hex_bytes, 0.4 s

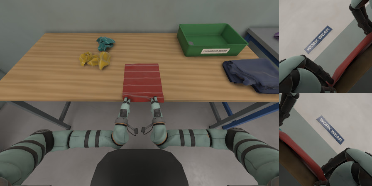R 75 529 294, -4 55 83, -2 -83 55, 10, tips 13 26 106, 18 49 107, 3 50 107. L -63 531 291, 8 55 83, -6 83 -55, 6, tips 12 -29 105, 18 -47 106, 3 -48 106. Base. Head 0 48. Camera 534, 0 84 55, 100 0 0

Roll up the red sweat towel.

8018028047EC7FE801FFF7FF7DE8087F98058067FE7A38008017F67FF800800800FFF80C7ED7FA7FB80A7FF80A80E7FB800800800800800
